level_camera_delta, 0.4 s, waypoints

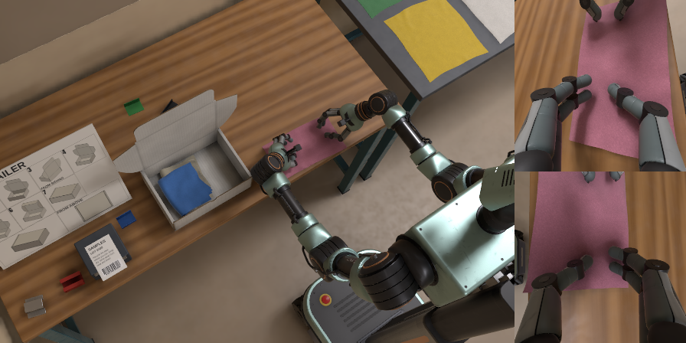R 325 1653 820, -61 79 -2, -51 -38 77, 20, tips 0 -18 145, 12 19 146, -12 19 146. L 206 1653 752, 39 68 62, 50 41 -76, 21, tips 0 19 145, 12 -19 146, -12 -19 146. Base. Camera 2476, 6 93 37, 100 -6 0

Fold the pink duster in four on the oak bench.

R502502492499500500503t500497501i500500500m500500500 L492502515501500500503t500502501i500499500m500500500 B500500500
